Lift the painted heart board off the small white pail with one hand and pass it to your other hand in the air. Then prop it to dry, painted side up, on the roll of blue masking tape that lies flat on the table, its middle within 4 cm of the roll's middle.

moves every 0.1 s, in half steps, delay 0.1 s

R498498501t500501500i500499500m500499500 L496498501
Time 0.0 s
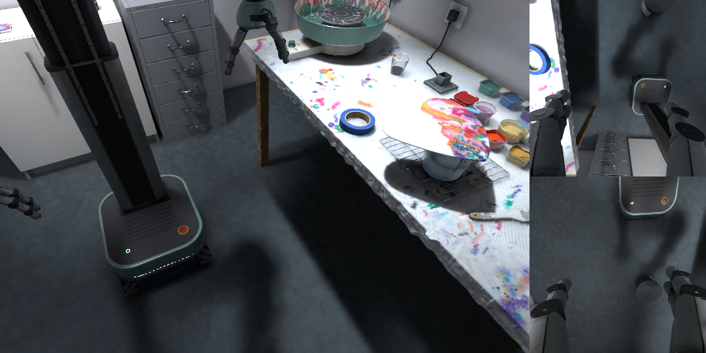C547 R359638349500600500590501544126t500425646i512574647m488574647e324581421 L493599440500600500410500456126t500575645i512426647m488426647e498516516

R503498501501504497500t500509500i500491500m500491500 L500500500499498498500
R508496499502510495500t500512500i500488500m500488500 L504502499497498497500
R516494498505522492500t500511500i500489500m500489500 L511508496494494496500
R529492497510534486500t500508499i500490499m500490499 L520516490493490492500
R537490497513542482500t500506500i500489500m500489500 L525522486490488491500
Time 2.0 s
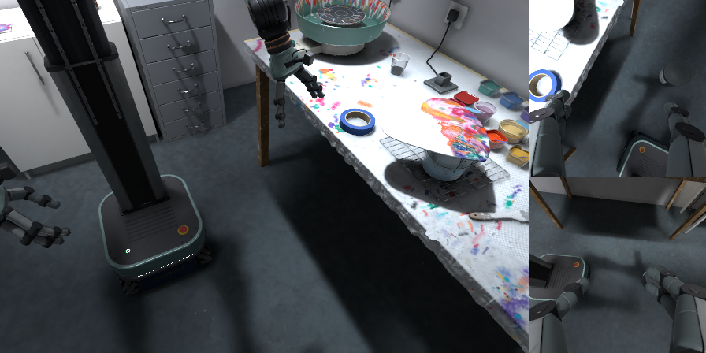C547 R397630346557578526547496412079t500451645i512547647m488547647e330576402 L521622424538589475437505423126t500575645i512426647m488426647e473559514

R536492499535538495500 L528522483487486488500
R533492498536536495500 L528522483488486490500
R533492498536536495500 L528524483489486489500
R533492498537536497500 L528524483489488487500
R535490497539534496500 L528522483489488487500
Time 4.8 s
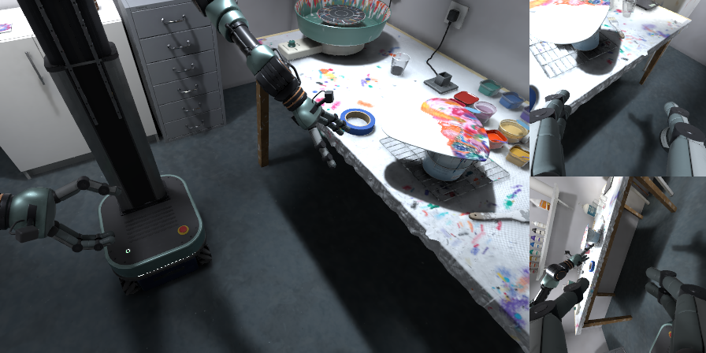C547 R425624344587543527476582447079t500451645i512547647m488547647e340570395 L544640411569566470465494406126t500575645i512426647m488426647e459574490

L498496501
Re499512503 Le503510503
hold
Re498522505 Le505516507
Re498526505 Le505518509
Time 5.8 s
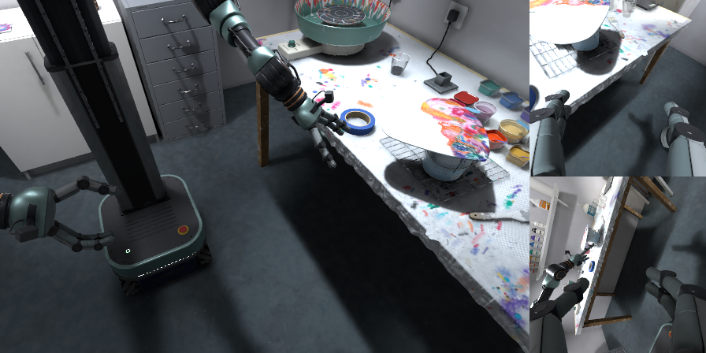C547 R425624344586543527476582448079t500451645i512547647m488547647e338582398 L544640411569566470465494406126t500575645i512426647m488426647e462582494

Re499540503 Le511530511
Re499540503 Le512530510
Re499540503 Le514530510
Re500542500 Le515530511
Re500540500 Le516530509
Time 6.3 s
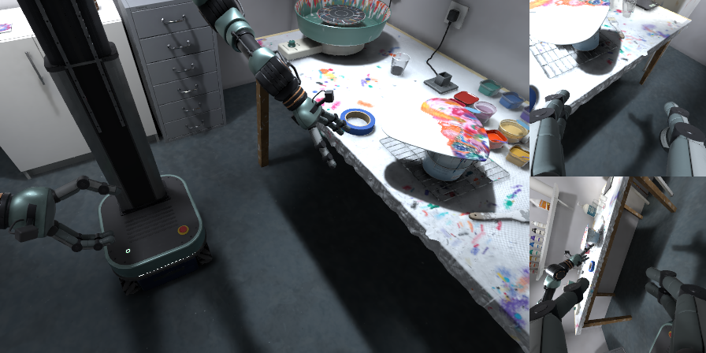C547 R425624344586543526476582447079t500451645i512547647m488547647e338594400 L544640411569566470465494406126t500575645i512426647m488426647e465591498

Re501540497 Le516528509
Re501538497 Le518528508
Re503538497 Le517528506
Re502538495 Le517526506
Re502538495 Le519526506
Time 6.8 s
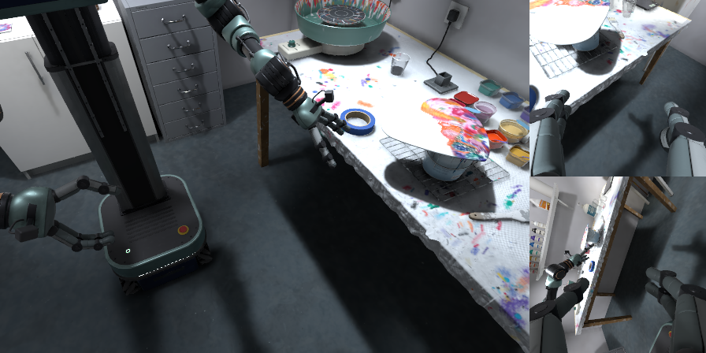C547 R425624344586543526476582447079t500451645i512547647m488547647e338605400 L544640411569566470465494406126t500575645i512426647m488426647e470598501

Re504538494 Le519526506
Re503538492 Le521526505
Re503536492 Le521524505
Re505536492 Le520524503
Re505534490 Le520522503
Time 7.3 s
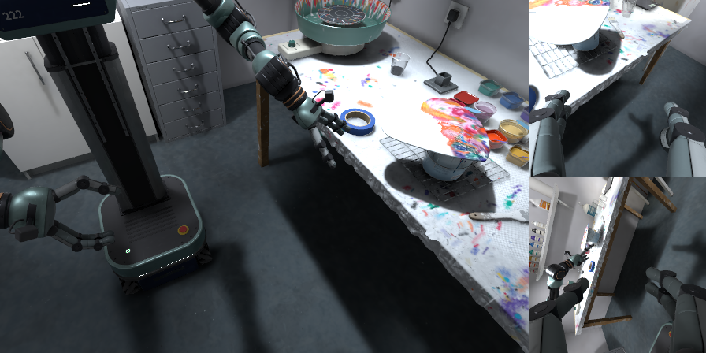C547 R425624344587543526476582448079t500451645i512547647m488547647e339615399 L544640411569566470465494406126t500575645i512426647m488426647e476604504

Re505534490 Le520522503
Re505534490 L498498501e520522503
Re506534489 Le522520500
Re506534489 Le522520500
Re506534487 Le522518500
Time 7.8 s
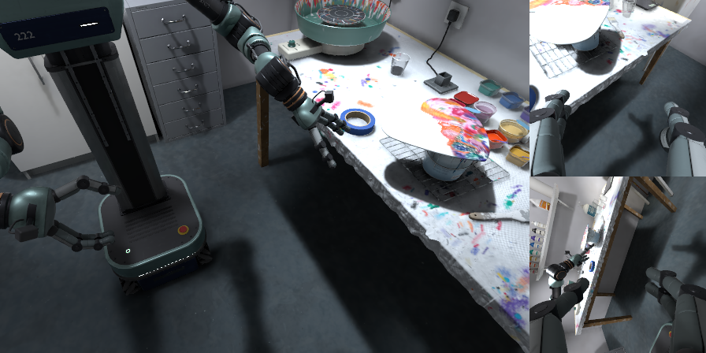C547 R425624344587543526476582448079t500451645i512547647m488547647e340625396 L544640411569566470465494406126t500575645i512426647m488426647e482609505

Re506528489 Le517516500
Re505520490 Le513514499
R496500501e503516492 Le510512498
Re502514493 Le507510497
Re502510495 Le506510498
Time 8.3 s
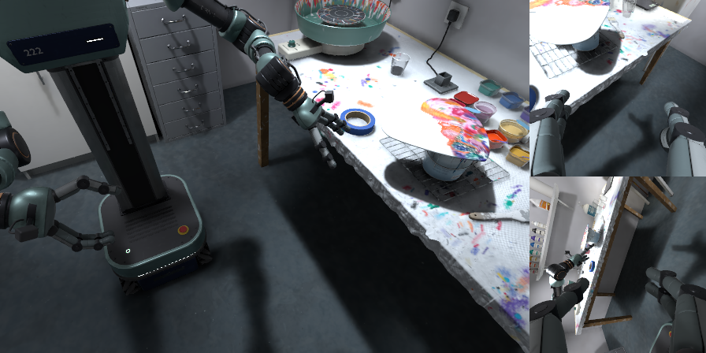C547 R425624344587543526476582448079t500451645i512547647m488547647e341631394 L544640411569566470465494406126t500575645i512426647m488426647e486612506

R498500501 L498498501
Re502506495 Le503508497
hold
hold
hold
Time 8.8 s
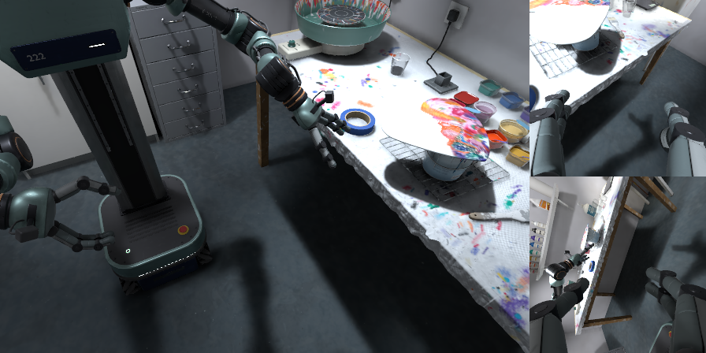C547 R425624344587543526476582448079t500451645i512547647m488547647e342633394 L544640411569566470465494406126t500575645i512426647m488426647e487612506

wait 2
R498498501
hold
Re502506495 Le504506499
hold
Re503512492 Le507508497
Re505514490 Le510508498
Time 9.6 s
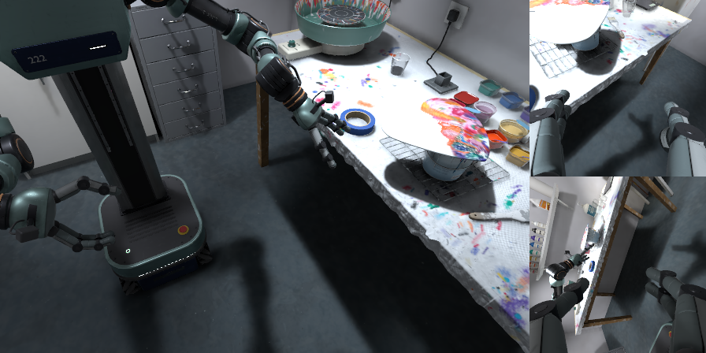C547 R425624344587543526476582448079t500451645i512547647m488547647e342634393 L544640411569566470465494406126t500575645i512426647m488426647e488613506

Re505518490 Le512510498
Re505516490 L498494501e512510498
R497496503e506518487 Le512510498
Re506520487 Le514512497
Re507522485 Le514512497
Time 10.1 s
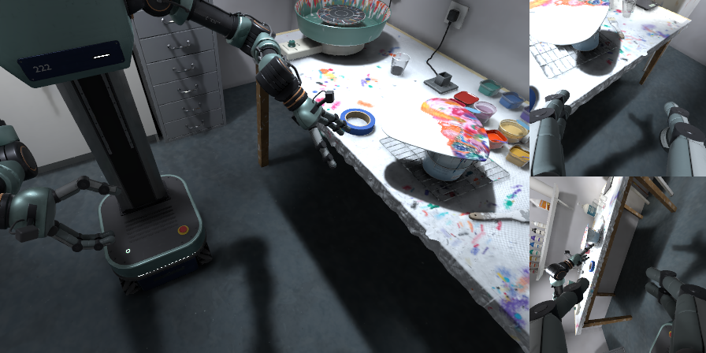C547 R425624344587543526476582448079t500451645i512547647m488547647e344640390 L544640411569566470465494406126t500575645i512426647m488426647e491615506

Re507524485 Le514514497
Re508524482 Le514514497
Re508524482 Le514516497
Re508524482 Le514516497
Re507524480 Le513518495
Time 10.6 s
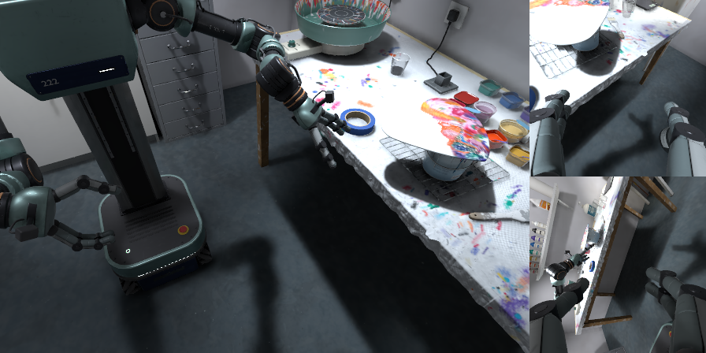C547 R425624344587543526476582448079t500451645i512547647m488547647e346646386 L544640411569566470465494406126t500575645i512426647m488426647e496618506

Re507522480 Le510522494
Re507522480 Le510524492
Re507522480 Le510526492
Re507520480 Le507530491
Re507520480 Le506534489
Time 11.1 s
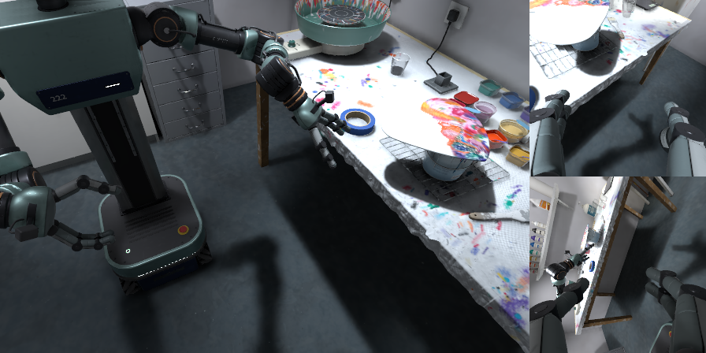C547 R425624344587543526476582448079t500451645i512547647m488547647e348653381 L544640411569566470465494406126t500575645i512426647m488426647e498624505

Re507520480 Le506538487
Re507520480 Le505542485
Re507518480 Le504544481
Re507516480 Le503546480
Re507516480 Le503550475
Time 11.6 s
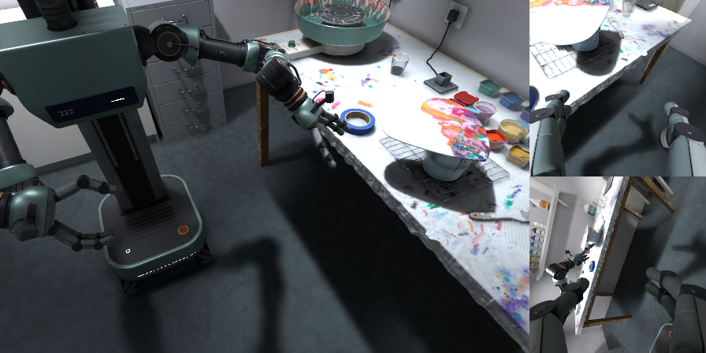C547 R425624344587543526476582448079t500451645i512547647m488547647e351658376 L544640411569566470465494406126t500575645i512426647m488426647e500634501

Re508516482 Le503552473
R496500501e506516483 Le501554470
Re506514483 Le502552467
Re506512483 Le502552465
Re507512485 Le501550463
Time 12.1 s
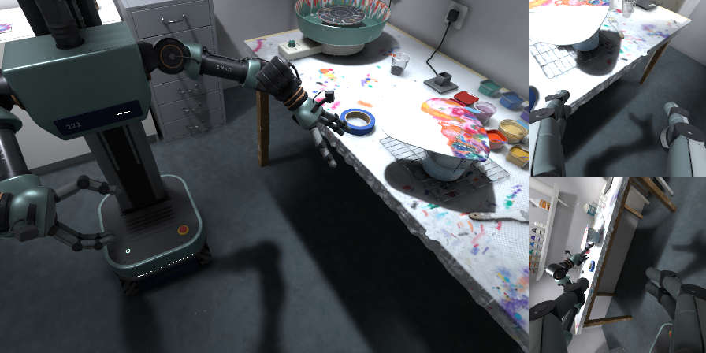C547 R425624344587543526476582448079t500451645i512547647m488547647e352662373 L544640411569566470465494406126t500575645i512426647m488426647e501644496

Re505510485 Le500544466
R498500501e505508490 Le500536472
Re503506490 Le499530475
Re502504493 L497500503e498524479
Le500518483
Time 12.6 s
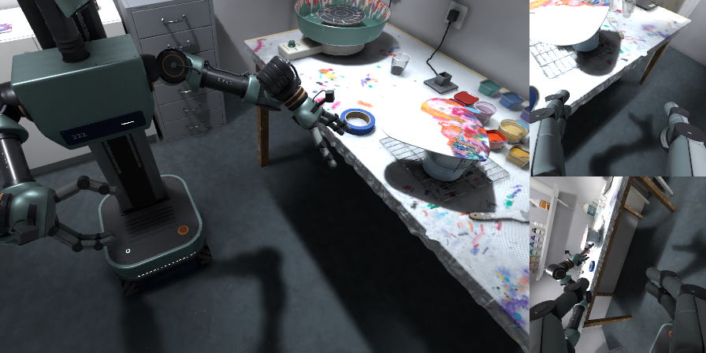C547 R425624344587543526476582448079t500451645i512547647m488547647e354665369 L544640411569566470465494406126t500575645i512426647m488426647e501655487

hold
Re500502496 L498498501e499514485
hold
hold
hold
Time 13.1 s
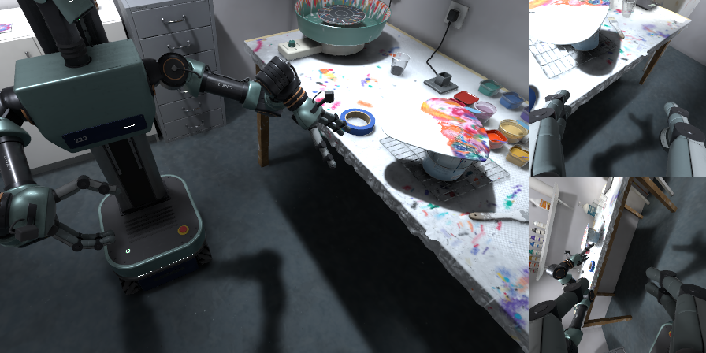C547 R425624344587543526476582448079t500451645i512547647m488547647e354665368 L544640411569566470465494406126t500575645i512426647m488426647e501657486

hold
L506504504499498496500
L516510509498494490500
L532520516497492482500
L543528522497490475500
